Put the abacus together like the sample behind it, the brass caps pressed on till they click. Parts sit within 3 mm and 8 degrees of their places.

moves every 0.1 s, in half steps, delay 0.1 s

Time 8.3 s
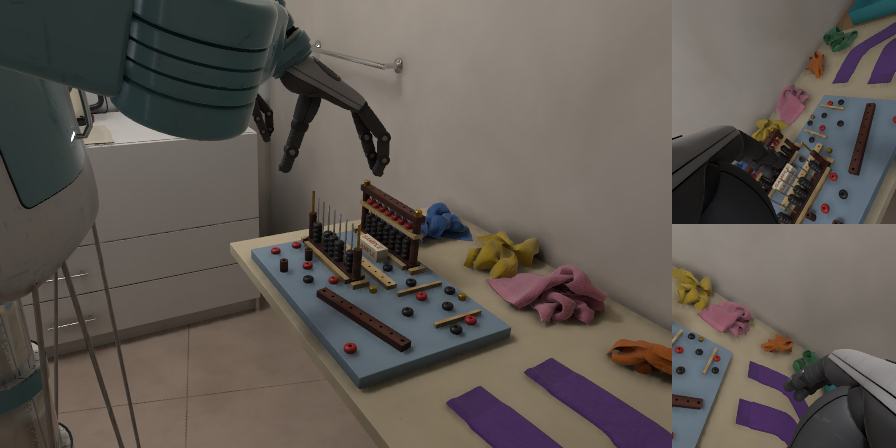C524 R505558418500600500599500514096t515488623i521606624m504606625e482516341 L460568490500600500401500486096t515512623i521394624m504394625e371544508

hold
B500502503
B501508511
B501516523
B502524534
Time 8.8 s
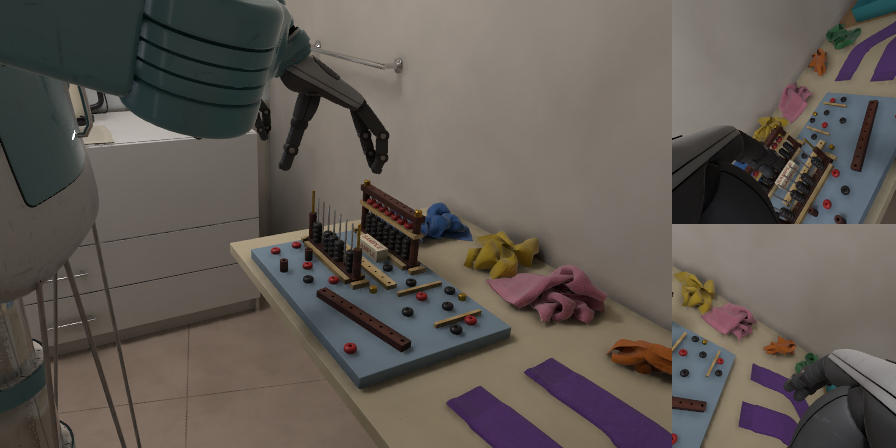C524 R505558422500600500599500516096t515488623i521606624m504606625e483516343 L458568493500600500401500484096t515512623i521394624m504394625e369544509

B502531544
B502537553
B502541561
B502546567
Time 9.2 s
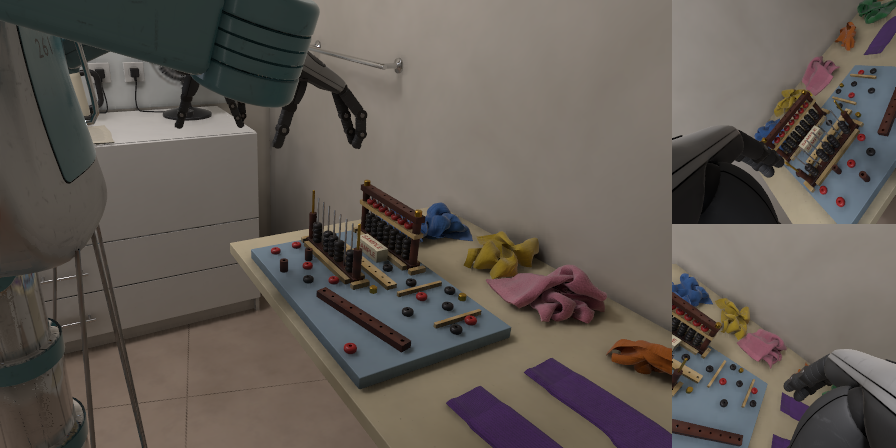C524 R498558452500600500595500530096t515488623i521606624m504606625e488516369 L441568517500600500405500470096t515512623i521394624m504394625e353544518

B502549572
B502551575
B502552576
B502552576
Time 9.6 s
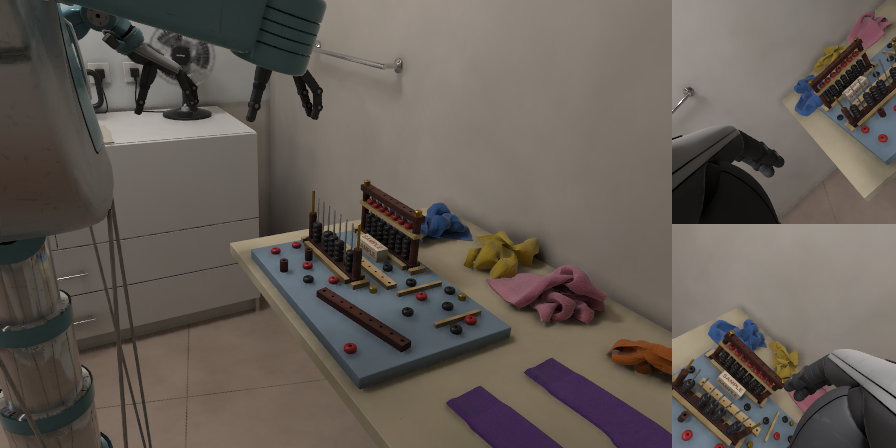C524 R479558496500600500586500551096t515488623i521606624m504606625e488516411 L409568546500600500414500449096t515512623i521394624m504394625e324544527

B502551574
B502548569
B502544564
B502539557
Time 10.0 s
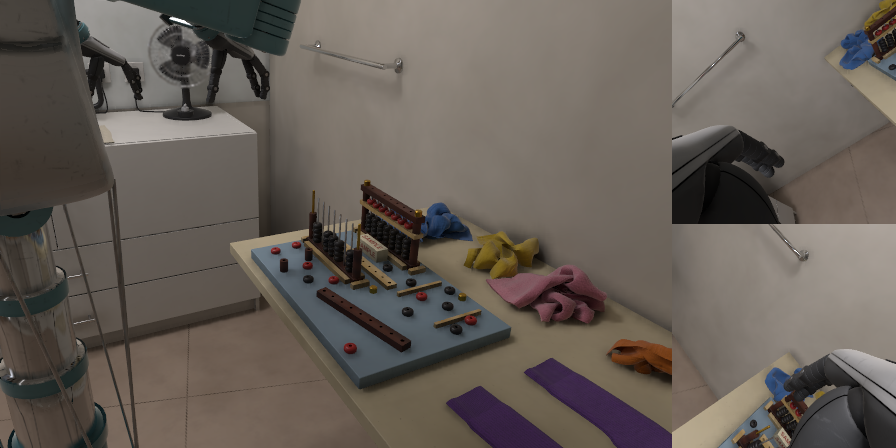C524 R451558535500600500573500569096t515488623i521606624m504606625e479516454 L372569568500600500427500431096t515512623i521394624m504394625e292544529

B502533549
B501527539
B501520529
B501512518
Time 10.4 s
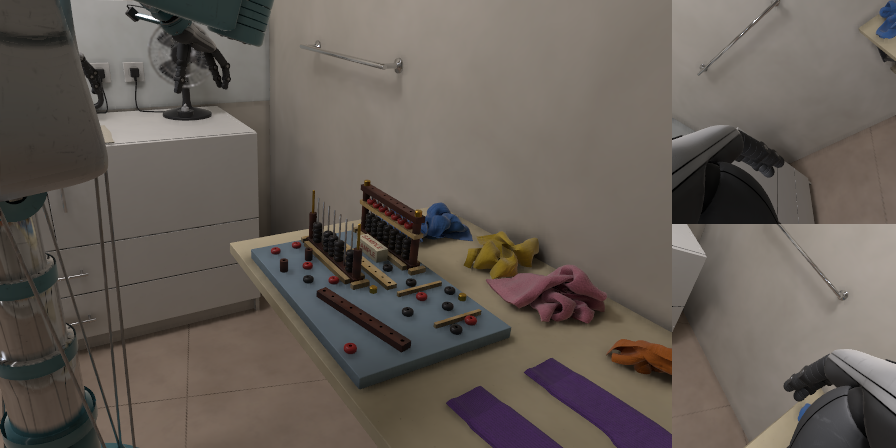C524 R429558555500600500562500578096t515488623i521606624m504606625e467516482 L346569576500600500438500422096t515512623i521394624m504394625e271544527

hold
hold
hold
hold
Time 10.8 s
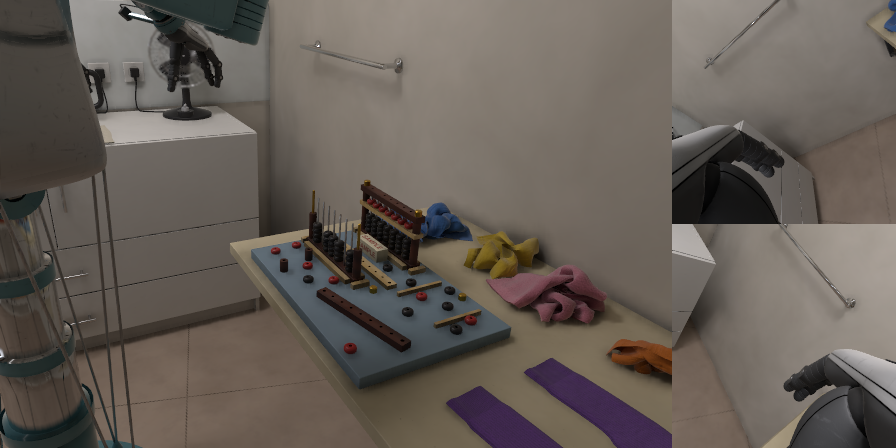C524 R426558557500600500561500580096t515488623i521606624m504606625e464516487 L343568577500600500440500420096t515512623i521394624m504394625e266544526

hold
hold
R502504499 L502504499
R502514499e505496504 L502512499e500514500
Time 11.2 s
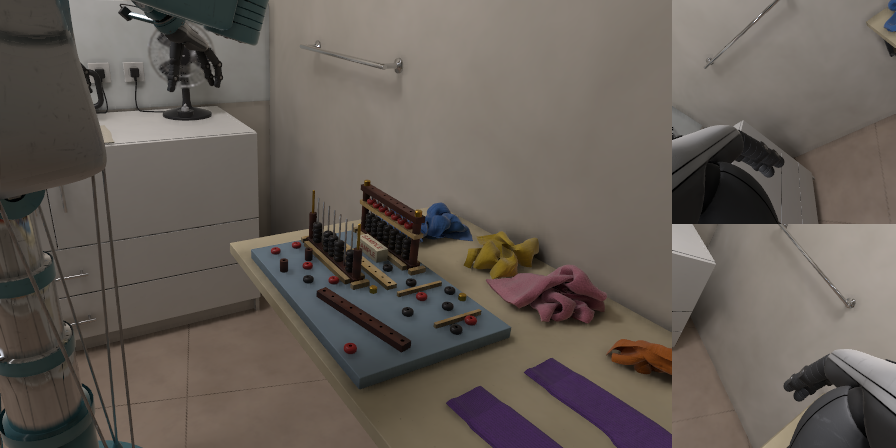C524 R426558557500600500560500580096t515488623i521606624m504606625e464516487 L342568577500600500440500420096t515512623i521394624m504394625e267544526

R500524500e506500505 L500524500e500524500
R500530500e506510505 L498532501e501534502
R501536502e506520505 L500538503e500540500
R500546500e506528505 L500548500e503546498
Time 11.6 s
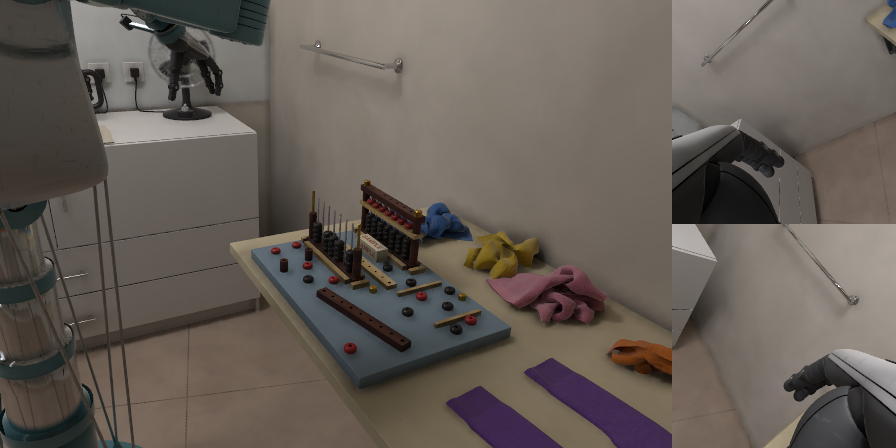C524 R426565557500600500560500580096t515488623i521606624m504606625e465518488 L342575577500600500440500420096t515512623i521394624m504394625e267551526

R500554500e503534505 L501556502498500501500e504548495
R500552500e503534505 L501554502e503544498
R501544502e503532505 L501548502e503542500
R501540502e505534507 L500546500498500501500e501542502
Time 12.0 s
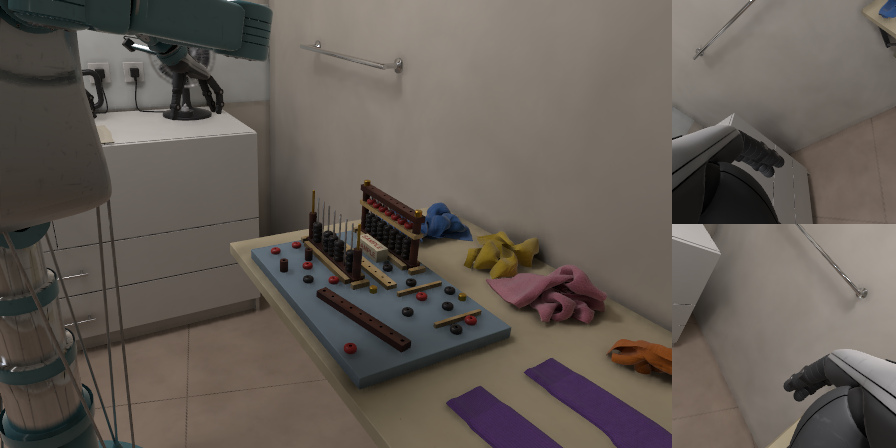C524 R426575557500600500560500580096t515488623i521606624m504606625e466525489 L343587577499600499440499420096t515512623i521394624m504394625e267560525

R500542500e505536507 L501546502e502542503
R500544500e505536507 L501548502498500501500e502542503
R500544500e505536507 L501550502498500501500e501542502
R500542500e505536507 L501548502498500501500e502540503
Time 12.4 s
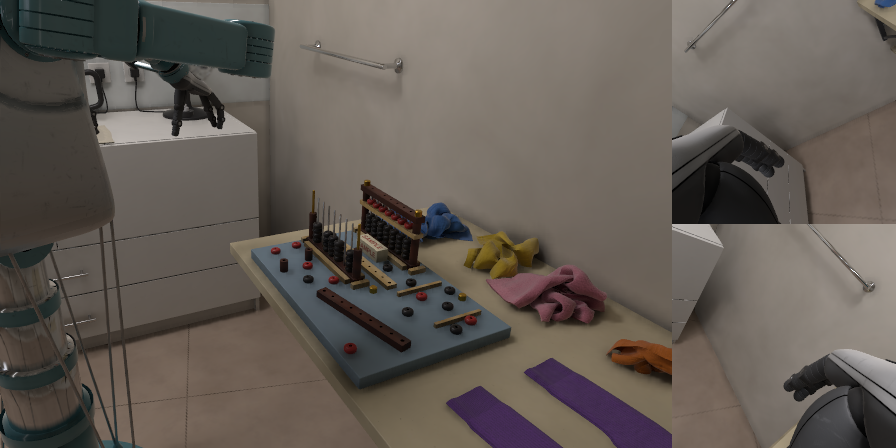C524 R426585557500600500561500580096t515488623i521606624m504606625e467533490 L343597578499600498440497420096t515512623i521394624m504394625e268569526

R500544500e505538507 L501548502498500501500e502540503
R500542500e505536507 L501548502498500501500e502540503
R500540500e505536507 L500546500498500501500e502540503
R500542500e506538508 L500548500497500502500e502540503
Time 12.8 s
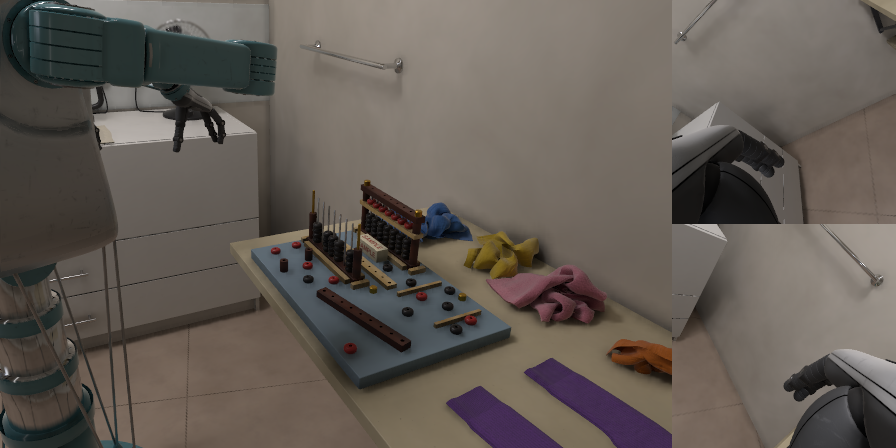C524 R426593557500600500561500580096t515488623i521606624m504606625e468539491 L343606578498600497440496420096t515512623i521394624m504394625e268576526

R500542500498500501500e506538508 L501548502e503540505
R500542500e506538508 L501550502497500502500e503540505
R500540500e506536508 L501548502e503540505
R500542500e506538508 L501550502498500501500e502540503
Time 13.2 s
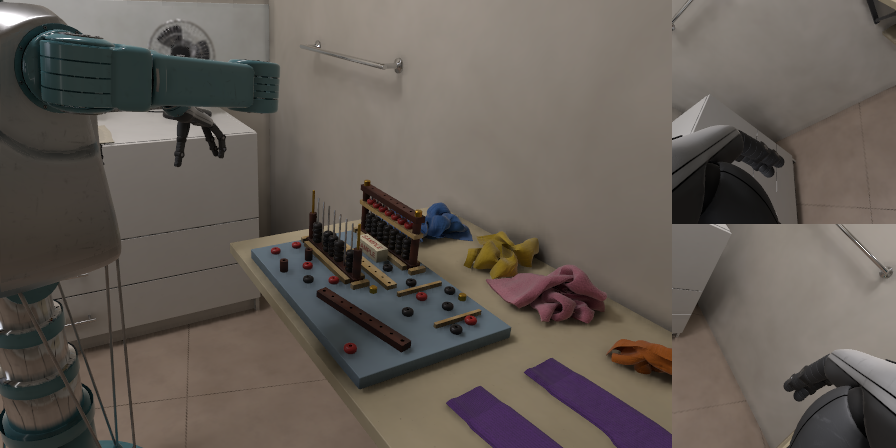C524 R426602557500600499560501580096t515488623i521606624m504606625e469547493 L343616578496600494440493420096t515512623i521394624m504394625e269584527

R500542500e507538510 L501550502498500501500e503540505
R500544500e507540510 L501554502497500502500e503542505
R500542500e507538510 L501550502497500502500e505542507
R500544500e507538510 L501552502497500502500e503542505
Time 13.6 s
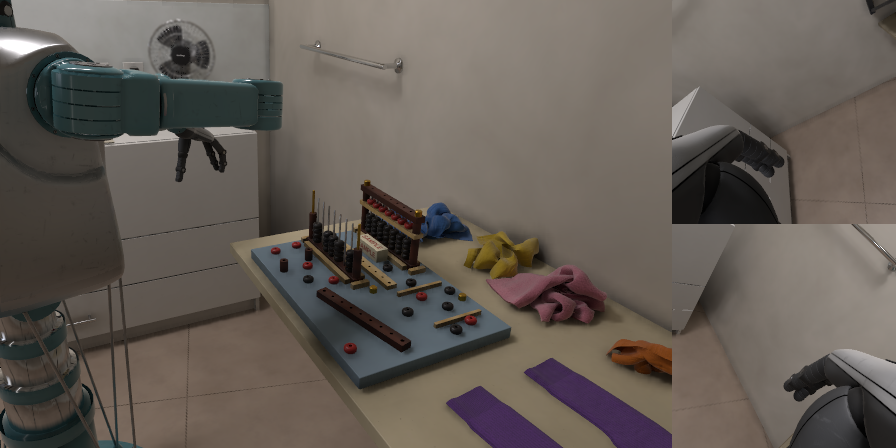C524 R426612557500600499561501580096t515488623i521606624m504606625e471557495 L343629578495600492440491421096t515512623i521394624m504394625e269595528

R500542500e505538511 L501552502497500502500e503542505
R500542500e506538513 L500554500497500502500e503540505
R500542500e506536513 L501552502497500502500e505542507
R500538500e506534513 L501548502497500502500e504540509
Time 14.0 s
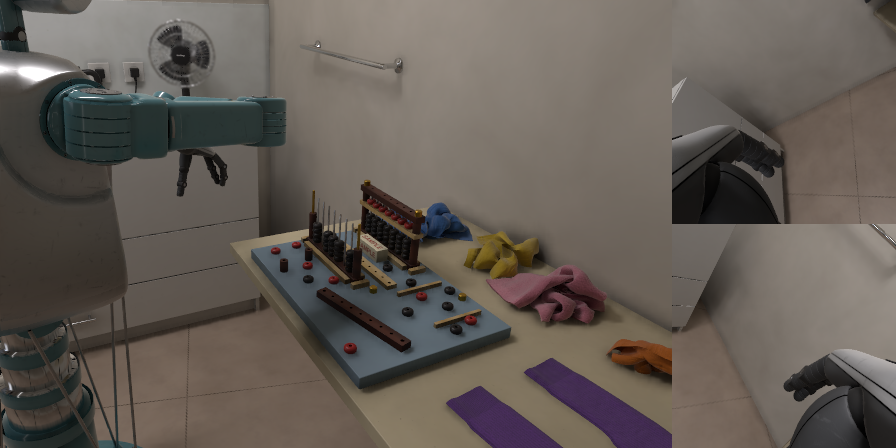C524 R426621557500600499561501580096t515488623i521606624m504606625e472565498 L343640578493599490440488421096t515512623i521394624m504394625e270604529

R500530500e508530514 L501538502497500502500e504538509
R499520498502500499500e505520511 L500528500e502528506
R499512498e502506506 L500516500e502514503
Re500496503
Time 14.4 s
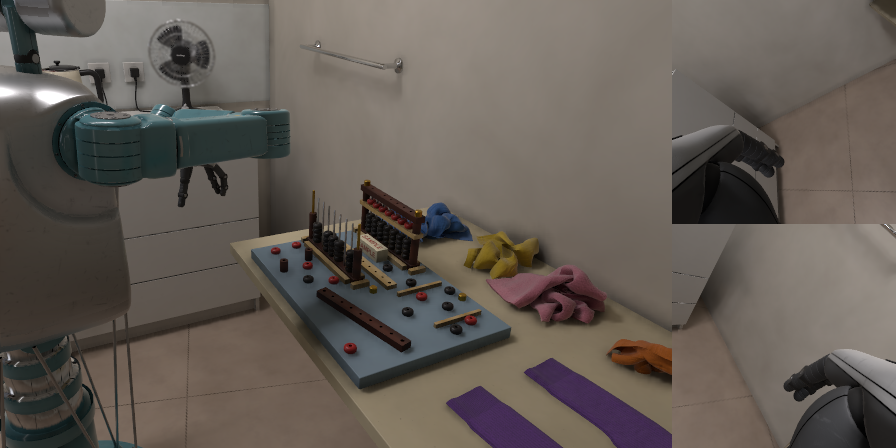C524 R426625557500600500561500580096t515488623i521606624m504606625e474569500 L343646579492599488440486421096t515512623i521394624m504394625e270610530

R500500500
hold
hold
R500502500
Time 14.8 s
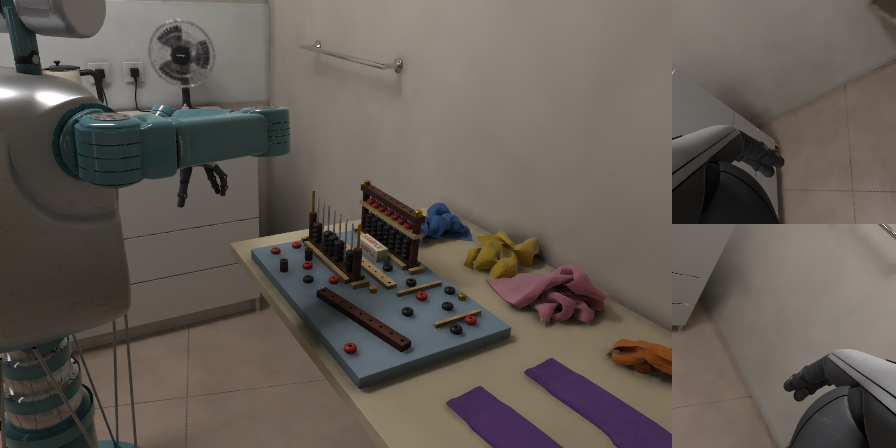C524 R426625557500600500561500580096t515488623i521606624m504606625e474569500 L343646578492599489440486421096t515512623i521394624m504394625e270610530

hold
Ri499500500m500496500
Ri497500500m500476497
Ri496500500m501449480
Ri495500500m502444456
Rm502464456
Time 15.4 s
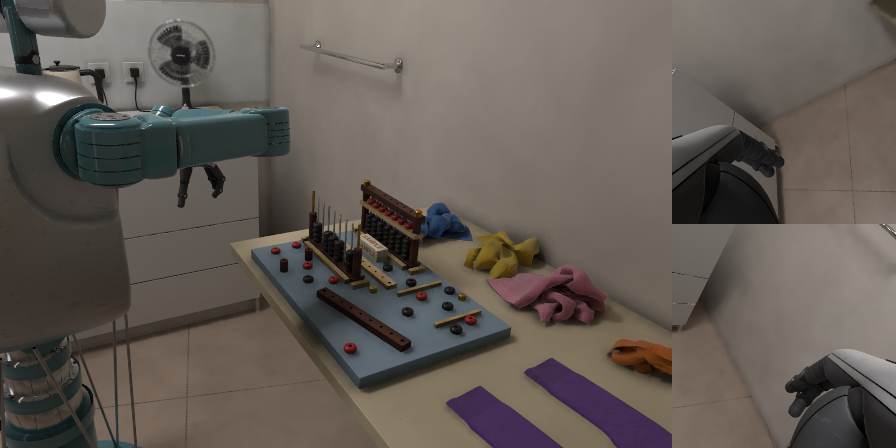C524 R426625557500600500561500580084t515488623i518605624m505569616e474569500 L343646578492599489440486421096t515512623i521394624m504394625e270610530

Rm501486471
hold
Rm500499494
hold
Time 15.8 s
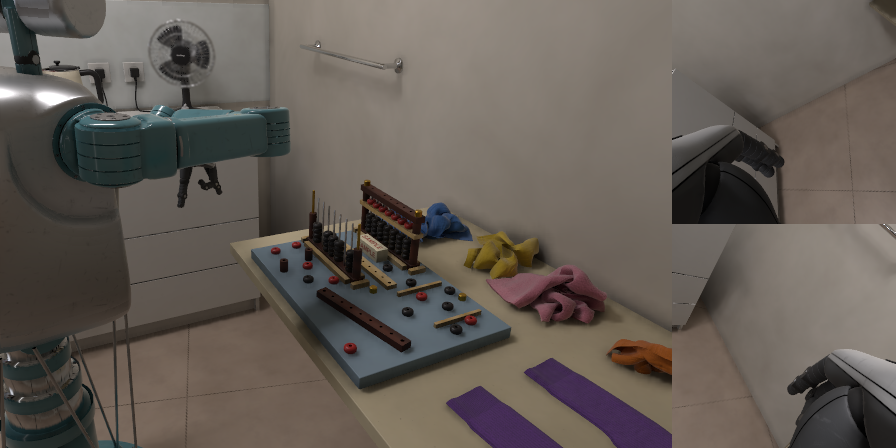C524 R426625557500600500561500580072t515488623i515605624m506544578e474569500 L343646578492599489440486421096t515512623i521394624m504394625e270610530

Rm500500497
R500494500t500505501i500490501
R502480499t500510502i500484501
R502456499t500511501i500484497
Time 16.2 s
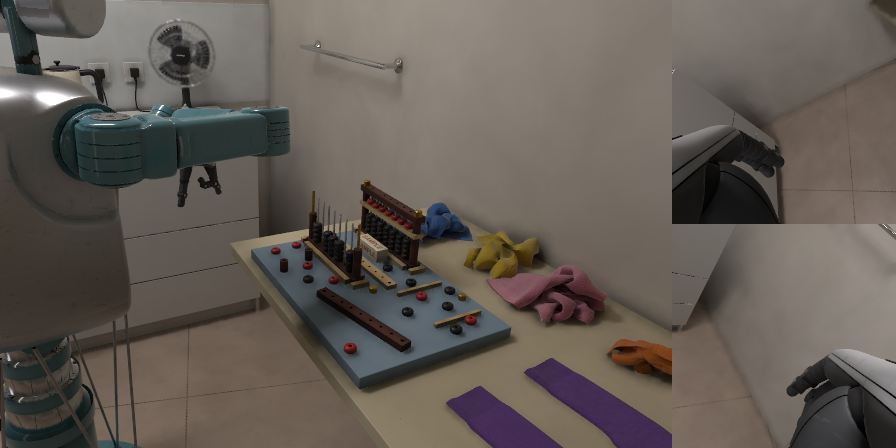C524 R426625557500600500561500580066t515490624i515600625m506544574e473568500 L343646578492599489440486421096t515512623i521394624m504394625e270610530

R503430498t500511500i500487489
R505414497t500510495i501487483
R504408495t500511489i501490486
R504412495t500513483i501491493
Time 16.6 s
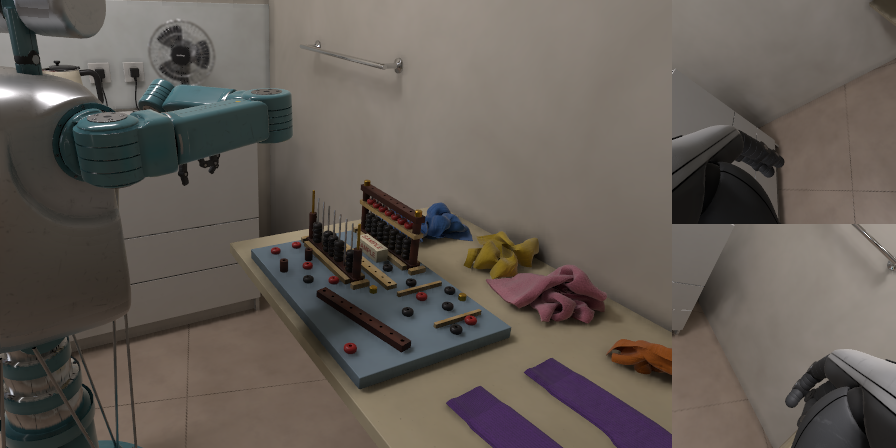C524 R427609557500600500561500580041t515505623i516579612m506544574e475561499 L343646578492599489440486421096t515512623i521394624m504394625e270610530

R503424498t500510486i500497498e499438491
R503442498t501509493e496442491
R502460499t500502501i501495499m500500499
R500476500t500500499i500498500m500499500
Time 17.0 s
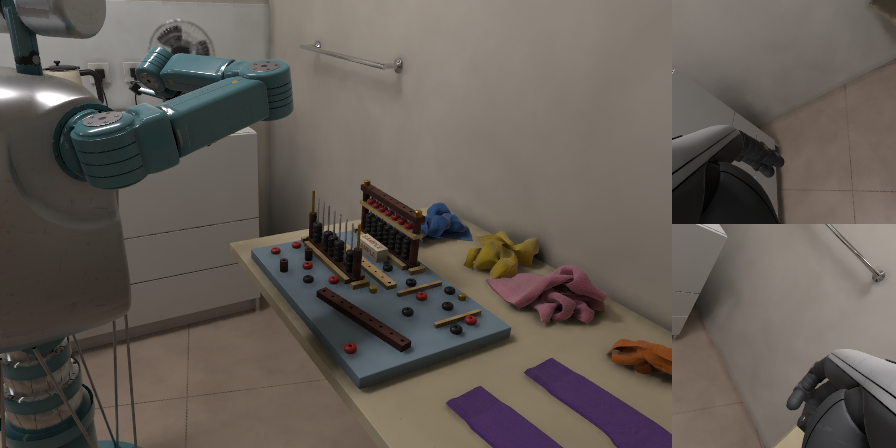C524 R427594556500600500561500580026t516518608i516574607m506544574e475549497 L343646578492599489440486421096t515512623i521394624m504394625e270610530

R500490500t500501498
Rt500501497m500500501
Rt500503499
Rt500503499i500497499m500500499
Rt500501500i500500501m501500500
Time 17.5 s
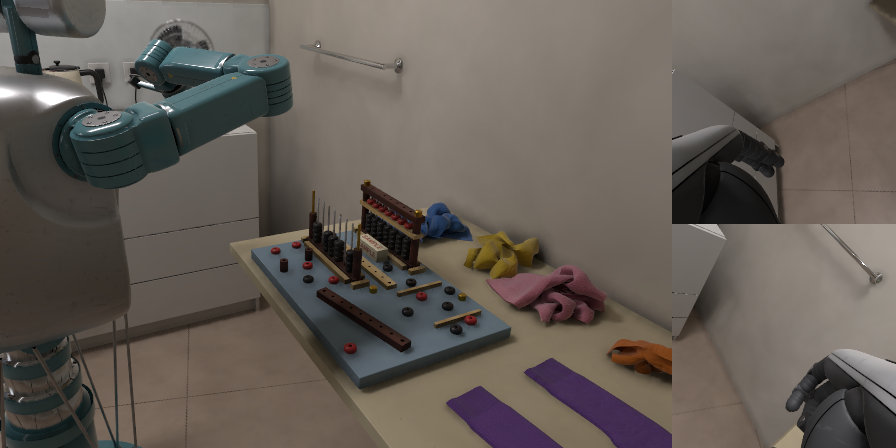C524 R427592556500600500561500580023t516519607i517572608m506544575e474547497 L343646578492599489440486421096t515512623i521394624m504394625e270610530

R500502500498500501500t500501500i500498500
R496504498499500506500t501501500i500502500
R488508494498502511500i500501500e505502497
R483512490495504518500m499500500e505496494
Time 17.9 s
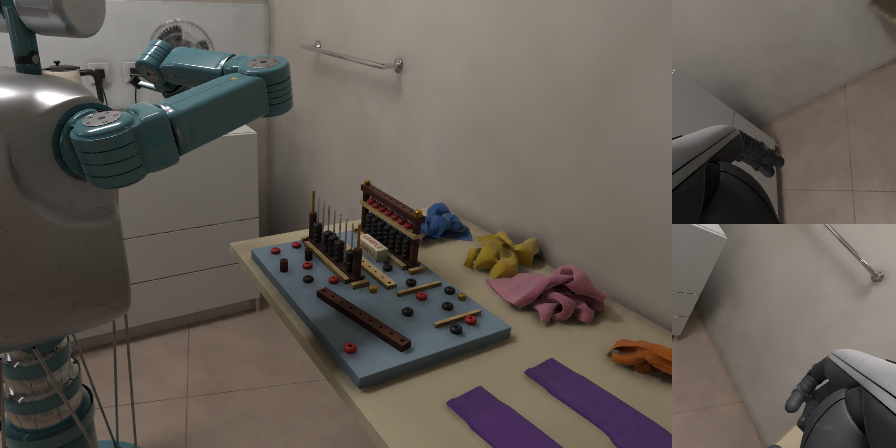C524 R427593556499600500561501580021t516521606i517571608m507543574e475547497 L343646578492599489440486421096t515512623i521394624m504394625e270610530

R476514487493506525500e507498493
R470514482490508531500e510502490
R462516478488510538500e514504488
R455512475486514546500e516500484
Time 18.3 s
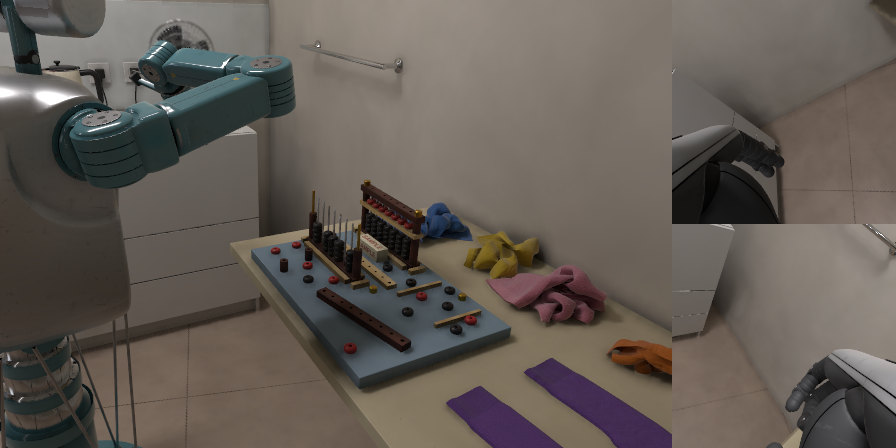C524 R421595553482598495562515577021t517522606i517572608m506543574e476547495 L343646578492599489440486421096t515512623i521394624m504394625e270610530

R449508473484518553500e516502484
R445498470480522558500e519506482
R439488469476528563500e518502480
R438474471471534570500e518500477
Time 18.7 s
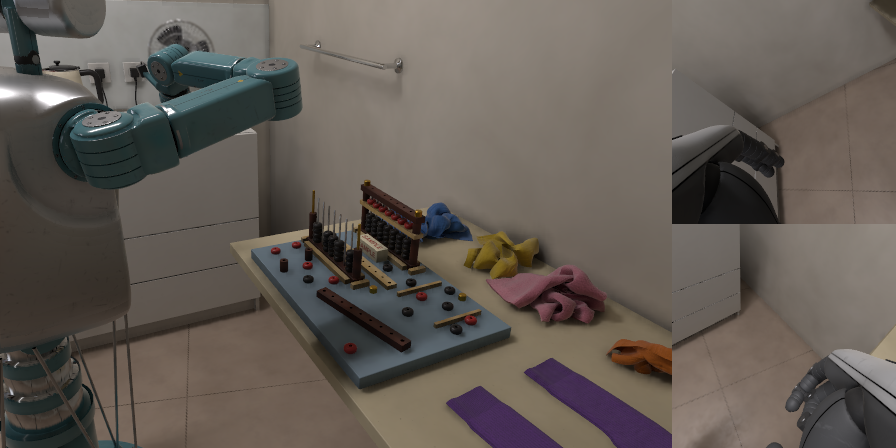C524 R409596547446584489560547565021t517522606i517572608m506543574e479548492 L343646578492599489440486421096t515512623i521394624m504394625e270610530

R438462475466540573500e522504475
R441446483462546578500e522508475
R451432493457552582500e522508472
R463418507451558583500e521504471
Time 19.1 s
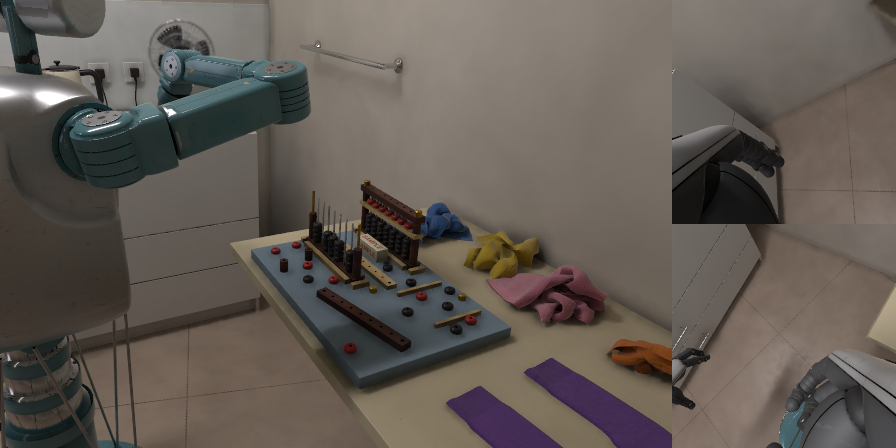C524 R393585541406535499533590528021t517522606i517572608m506543574e485548486 L343646578492599489440486421096t515512623i521394624m504394625e270610530

R479408519445562585500e523504467
R500404534440564589500e521508468
R525406549434566591500e523510464
R550412560429570594500e524512461
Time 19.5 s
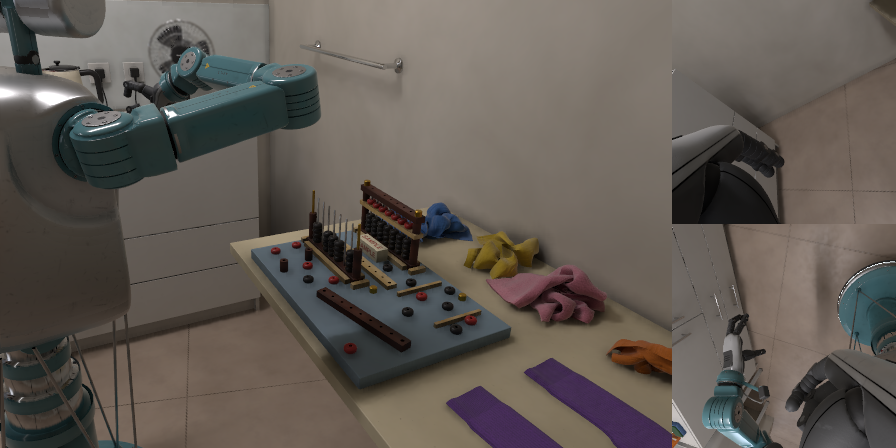C524 R389566547407487534483598490021t517522606i517572608m506543574e488549481 L343646578492599489440486421096t515512623i521394624m504394625e270610530

R574420570426574599500e521512463
R596436574423574603500
R611454566426572604500
R617472552432570602500
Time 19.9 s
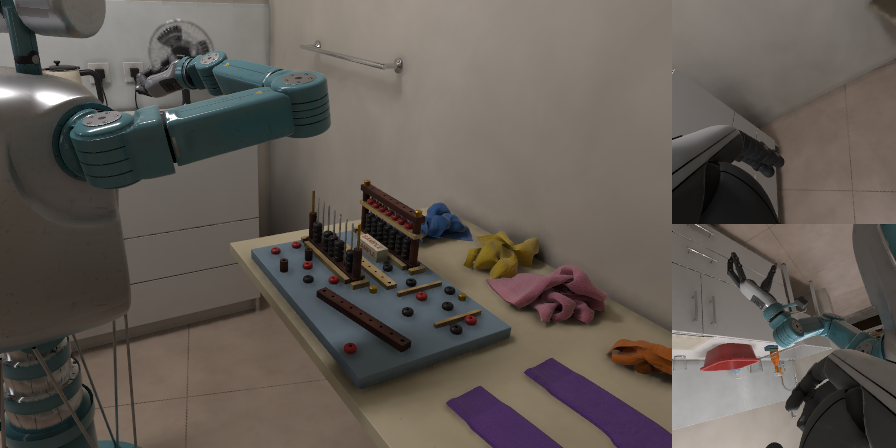C524 R406549563458471586416548475021t517522606i517572608m506543574e492551473 L343646578492599489440486421096t515512623i521394624m504394625e270610530

R617490537437566598500
R617512523442564598500
R615530510444562598500e510514473
R610544493449562595500e509508471
